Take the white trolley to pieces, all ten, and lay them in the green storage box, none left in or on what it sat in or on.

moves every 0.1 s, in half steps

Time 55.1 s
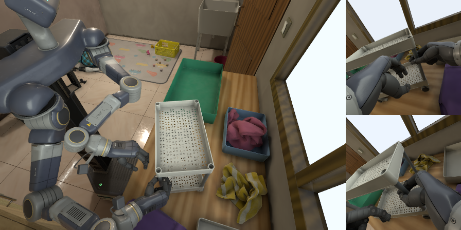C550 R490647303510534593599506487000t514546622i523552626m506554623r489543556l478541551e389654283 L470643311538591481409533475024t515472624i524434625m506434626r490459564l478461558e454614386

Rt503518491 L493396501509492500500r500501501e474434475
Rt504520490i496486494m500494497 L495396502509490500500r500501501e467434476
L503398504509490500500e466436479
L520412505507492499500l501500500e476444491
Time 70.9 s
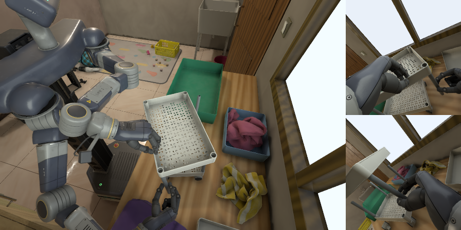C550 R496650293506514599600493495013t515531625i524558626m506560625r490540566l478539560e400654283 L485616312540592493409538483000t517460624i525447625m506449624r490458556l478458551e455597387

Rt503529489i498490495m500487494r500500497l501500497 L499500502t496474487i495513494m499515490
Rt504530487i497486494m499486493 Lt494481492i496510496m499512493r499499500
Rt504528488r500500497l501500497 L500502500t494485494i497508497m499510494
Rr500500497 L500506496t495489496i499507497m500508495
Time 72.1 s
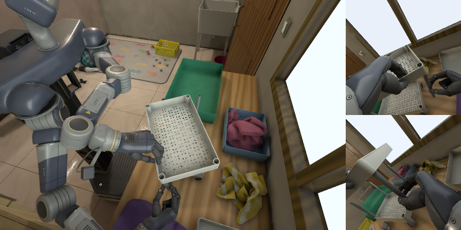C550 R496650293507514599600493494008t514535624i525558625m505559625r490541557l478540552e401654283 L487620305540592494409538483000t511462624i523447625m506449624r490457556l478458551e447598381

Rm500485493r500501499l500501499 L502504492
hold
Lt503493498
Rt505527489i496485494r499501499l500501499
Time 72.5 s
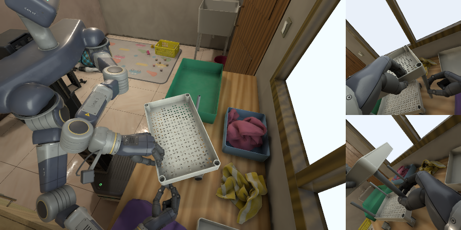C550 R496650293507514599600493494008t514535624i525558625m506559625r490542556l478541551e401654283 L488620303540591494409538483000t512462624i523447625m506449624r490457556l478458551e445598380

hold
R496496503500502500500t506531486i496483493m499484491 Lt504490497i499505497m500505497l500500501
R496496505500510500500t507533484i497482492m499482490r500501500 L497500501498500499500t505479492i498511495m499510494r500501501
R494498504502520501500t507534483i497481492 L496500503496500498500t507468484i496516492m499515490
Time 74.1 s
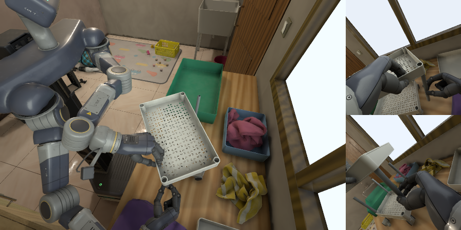C550 R496651293497515599600491505007t518535624i526558626m507557624r490543556l478542550e406651282 L488620303541591489410539482000t516460623i522447625m506450624r490457556l478458551e448599382

R505500504497464496500t504534483i494480491m498485493
R505500504497470496500
R498500504500496500500
R492502503500522504500t504535483m501487494e445528498 L496496503t502469484
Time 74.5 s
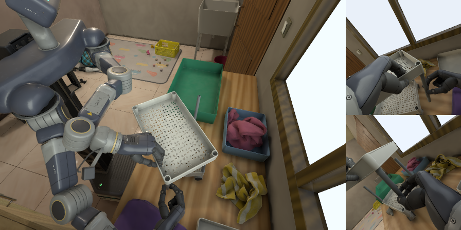C550 R497652294480516597597489522007t517535624i522559626m503556624r490543556l478542550e418644281 L488621303541591489410538482000t517460623i522446625m506451623r490457556l478458551e448599382

R488502501502534505500
R490502502502538505500
R492504503502538505500
R494504504505536504500
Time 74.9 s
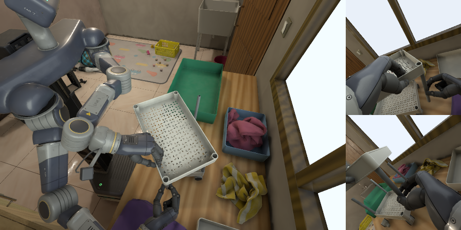C550 R496652293506515599600493495007t517535624i522559626m504556624r490543556l478542550e401654284 L488620303541591489410539482000t517460623i522447625m506451623r490457556l478458551e448599381

R494502504505536504500e440540533
R492502503502536505500t502535483 Lt501469484
R491502505502536505500
R493502506503532504500
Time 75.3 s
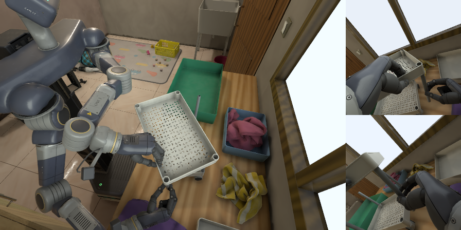C550 R496653294532513594595496468007t517535624i522559626m504556624r490543556l478542550e388663293 L488620303541591489410539482000t516460623i522447625m506450623r490457556l478458551e448599381

R498500504502506501500
R502502501499478497500
R505502498497466496500e548460450
R507500499497464496500 Lt500470484m499514491
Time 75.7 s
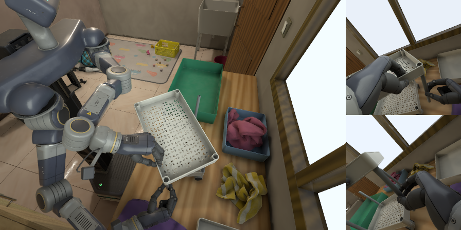C550 R496654294524513596597495476007t517535624i522559626m504556624r490543556l478542550e392661290 L488620303541591489410539482000t516460623i522447625m506450623r490457556l478458551e448599381

R504500502497468496500t501534483
R500498504497476496500
R500498504499486497500
hold
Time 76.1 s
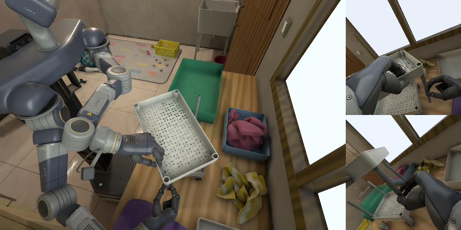C550 R496654294507514599600493494007t517535624i522559626m504556624r490543556l478542550e401655284 L488620303541591489410539482000t516460623i522446625m505450623r490457556l478458551e448599381

Lt500470485m500513492
Rt500534483m501488494
R496498503500498500500
R501500503501486498500
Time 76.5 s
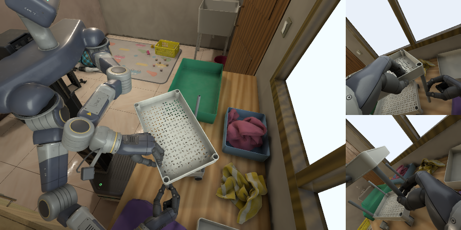C550 R496654294506514599600493495007t517535624i522559626m506556624r490543556l478542550e401655284 L488620303541591489410539482000t516460623i522446625m506450623r490457556l478458551e448599381

R503500504504474497500
R505502504504468495500
R505502504504468495500
R505500504504470495500
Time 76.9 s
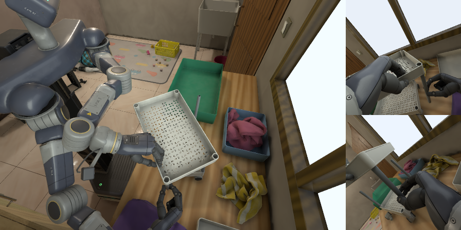C550 R497654294485512598598490516007t517535624i522559626m506556624r490543556l478542550e415647282 L488620303541591489410539482000t516460623i522446625m506450623r490457556l478458551e448599381

R500498504504476497500t499534483m499488495
R496498505502500501500 Lt499470485
R492500503503524504500e438534495
R487502500504534506500
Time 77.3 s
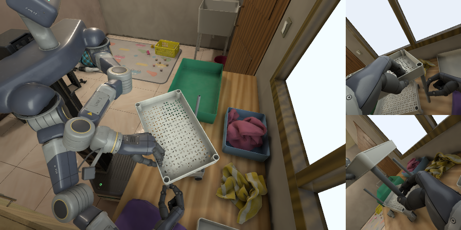C550 R497654294484510598598489517007t516535624i522559626m506556624r490543556l478542550e416646282 L488620303541591489410538482000t515460623i522447625m506450624r490457556l478458551e448599381

R488500501504536506500
R492502503504536506500
R494502504504538506500
R494502504504538506500
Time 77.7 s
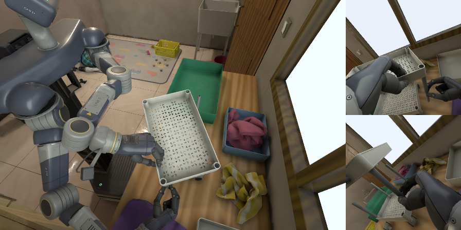C550 R496655294510507599599494490007t514536624i522558625m506557625r490543556l478542550e399657286 L488620303541591489410539482000t514460623i522448625m506449624r490457556l478458551e448599382

R491500505505538504500t501533484m499486492 Lt500470485i498516492m499515491
R489500504503538504500e444538544
R492500503503532504500
R496500503502508501500 Li499517491
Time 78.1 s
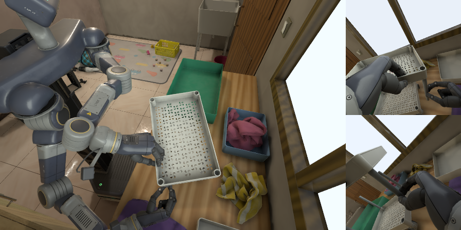C550 R496655294535505593594498465000t512545621i521552623m507554623r490543556l478542550e388666296 L488620303541591489410539482000t512460623i519448624m505448625r490457556l478458551e448599382

R503500504502482496500t507524488i499488495m498488494
R506500501500470496500t506516493i500493498m498490496
R506498501500468496500t503493504i502508503m500500502r500497510l501497509 Lt503470485i497512494m499517489
R503496504501470494500t502495504m501498502 Li497510495
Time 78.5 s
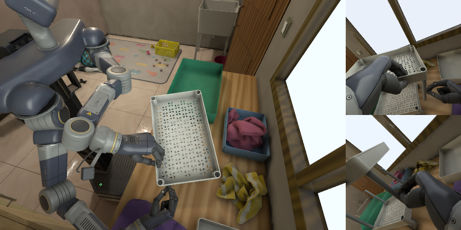C550 R496656294518504598598496482000t513546621i523552624m506554624r490542558l478541552e396660289 L488620303541591489410539482000t512461623i524449624m506448625r490457556l478458551e448599381

R500496504501474494500t502497503m501497501
R498496504499486497500t501501500i500498500m500498499 Li497513494
Rt501505498i500494499m499497498r500500499l500500499
R498498504r500500497l500500498
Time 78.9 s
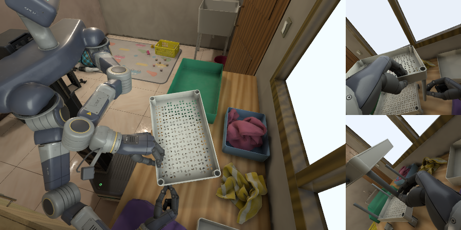C550 R496655294506504600600493494000t515543624i524555626m507553625r490540566l479539559e402657286 L488620303541591489410539482000t512460623i524449624m506448625r490457556l478458551e448599381

Ri499495499l501500497 Lt504470486i497512495
Rt501503499i499497499l501500499 L498498504500500500500
R497498501t500501500i500500499m500499500r500500501l500500501
Rt500499500i500502500m500501500r500500502 L497498501503500499500t505470485i496511494
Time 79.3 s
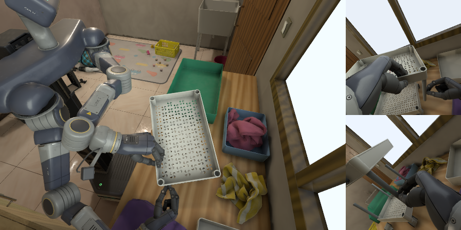C550 R496656294506504600600493494000t515543623i523554625m506553625r490540563l479539557e402657286 L488620303541591489409538482000t513461624i525449625m506448625r490457556l478458551e448599381

R496498498t500497500i500504500m500503500 L497498501504500500500
R498498495t500495500i500505501m500505500 L498498504504500500500
R499498493t500491500i500508500m500508500l500500501 L498498504504500500500i496513494m498518488
R499496493t500483501i500514500m500515500r500500501
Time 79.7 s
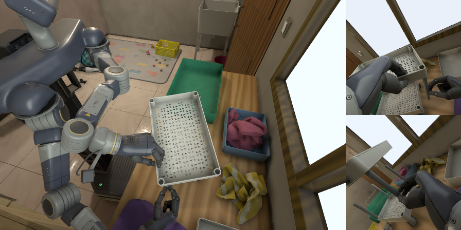C550 R496656292506504600600493494005t515539623i523559626m506558625r490540565l478539558e403656286 L488620303540591493409539483000t513460623i523448624m506448625r490457556l478458551e446598380

R497496492i500511500
R496496494 Li498516492
R497496496t500496500
R498496499l501500500 Lt504472486i499519491
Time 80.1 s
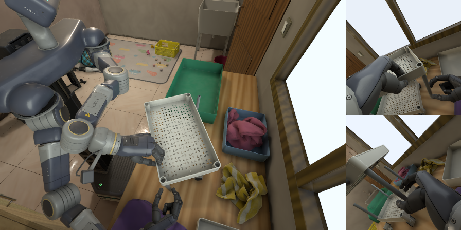C550 R496655290506504600600493494030t515525624i523570625m506570625r490540566l478539559e403655285 L488620303540591493409539484000t514460623i517447624m506449625r490457556l478458551e445598380

R498496499t500499500 Li501522489
hold
Li498518491
Lt502470485i498514493
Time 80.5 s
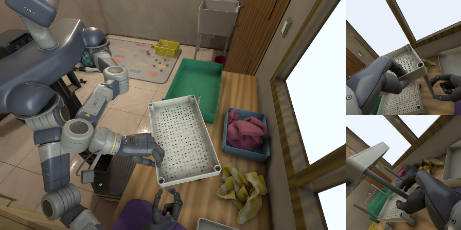C550 R496655290506504600600493494031t515524624i523570625m506571625r490540566l479539559e404655285 L488620303540591493409539483000t515461624i523448624m506449624r490457556l478458551e445598380

hold
Li496511495
Li495506497
Lm498520487
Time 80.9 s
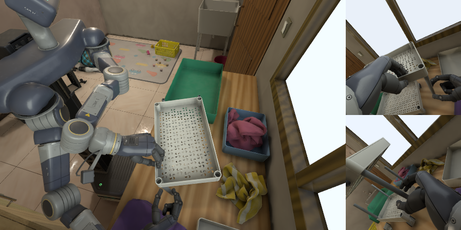C550 R496655290506504600600493494031t515524624i523570625m506571625r490540566l479539559e404655285 L488620303540591493409539484000t514460623i525448625m506448625r490457556l478458551e445598380

Lt504471486i496512495
Lt503473486i495515493m498519487
hold
hold
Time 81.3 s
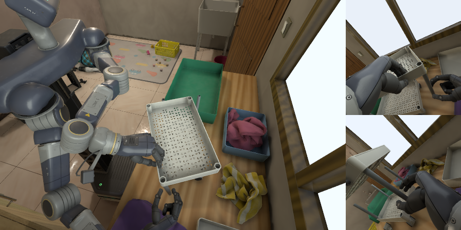C550 R496655290506504600600493494031t515524624i523570625m506571625r490540566l479539559e404655285 L488620303540591493409539483000t515459623i525446625m506448625r490457556l478458551e445598380

Li495516492
hold
Lt503473487i497517492
Li499522489
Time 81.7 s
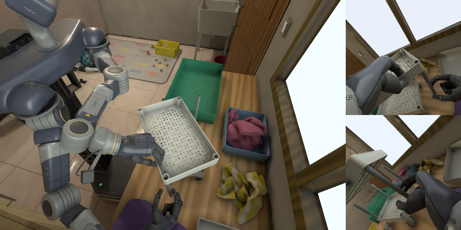C550 R496655290506504600600493494031t515524624i524570626m506571625r490540566l479539559e404655285 L488620303540591493409539483000t516459623i518446625m506449624r490457556l478458551e445598380

hold
hold
Lt499472486i497516493m498517489
Lt499471485i496512494
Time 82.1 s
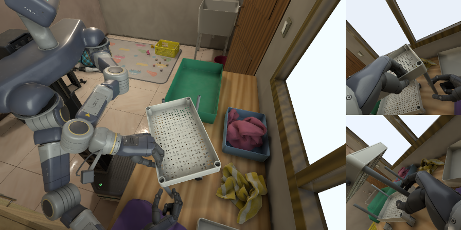C550 R496655290506504600600493494031t515524624i524570626m506571625r490540566l479539559e404655285 L488620303540591493409539483000t517461624i525448625m506450624r490457556l478458551e445598380

R498496504t501502500i500499500m500499500 Li496511495
R504494502500498496500t501508499i500496499m500497499r500500499l500500499 Li495509496m498518488
R508492502501498494500t500502500i500498500m500499500r500500501l500500501 Lt500471486i496514494
R513490502502500492500t501508498i500495499m500496499r500500499l500500499
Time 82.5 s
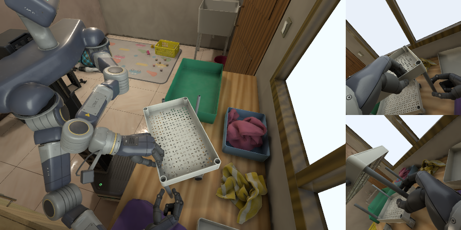C550 R497654290506503600599491495024t515529624i524568625m506569625r490540565l479539559e406654284 L488620303540591493409539483000t516460623i525446625m506449624r490457556l478458551e445598380

R515488501502500492500t500502501i500496501m500496501r500500501l500500501
R513488500501500494500i500496500
R508492502500500496500t499501501i500496500m500496500 L496498505
R501494503t500504500i500494500m500495500 Li496515492m499517488
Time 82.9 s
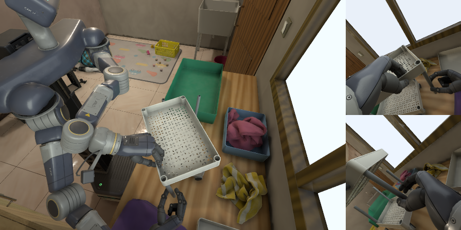C550 R500652289506502600599486495018t515530625i524563625m506565625r490540566l479539560e409653284 L488620303540591493409539483000t516460624i524447625m506450624r490457556l478458551e446598380

R498494504t500505500m500495500
Rt500505500i500495500m500495500
R497496501t500500499i500494500m500497500 Li495511495m499516489
Rt501509497i499496498m500496498r500500499l500500499e502492492
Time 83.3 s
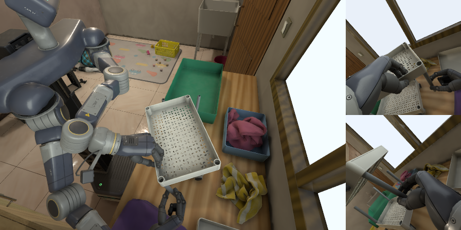C550 R500652289506502600599486495012t515532625i524558626m506560626r490540566l478539560e409653284 L488620303540591493409539483000t516461624i526448624m505449624r490457556l478458551e446598380

R498496504t502520493i498492497m500492496r500500497l501500498
Rt504530488i497488494m499489494l501500497 Li496515493
Ri498486494m499488494r500500497
R497500505502498501500t505531485i497483492m499485492r500500497l501500497
